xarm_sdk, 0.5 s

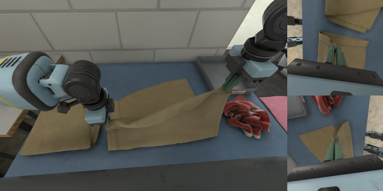R 425 -307 1039, 1 0 -100, -100 -3 -1, 2. L 382 119 931, 0 -1 -100, 100 3 0, 8. Base. Head -4 52. Camera 178 -5 1330, 62 -4 -79, -7 -100 0
right.set_servo_cartesian([424.9, -307.0, 1039.3, -179.6, -0.2, -88.0])
right.set_gripper_position(18)
left.set_servo_cartesian([382.3, 119.2, 931.3, 179.9, 0.3, 91.8])
left.set_gripper_position(60)
base.move(0.0, 0.0, 0.0)
head.move(-3.9, 51.9)

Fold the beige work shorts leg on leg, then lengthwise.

right.set_servo_cartesian([392.9, -294.4, 1039.5, -179.7, 0.0, -88.0])
right.set_gripper_position(9)
left.set_servo_cartesian([350.3, 131.5, 931.2, 180.3, -0.2, 91.9])
left.set_gripper_position(0)
base.move(30.8, -11.6, 0.1)
head.move(-3.9, 51.7)
